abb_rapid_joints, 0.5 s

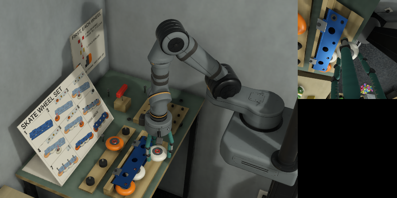R joints -1 -38 36 144 -4 0 62, 396 144 86, 0 0 -100, -35 -94 1, 78. Torso joints 894. Base. Camera -27 1135 1304, 32 -68 -66, -90 -43 1
MoveAbsJ [-0.5,-37.9,35.7,144.3,-4.0,0.4,62.4], vmax, fine, tool0;
g_MoveTo 77.6;
Set_torso [893.7];
Set_base [0.0,0.0,0.0];

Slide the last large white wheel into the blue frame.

MoveAbsJ [0.1,-39.7,48.0,142.1,3.7,-11.4,61.8], vmax, fine, tool0;
g_MoveTo 61.9;
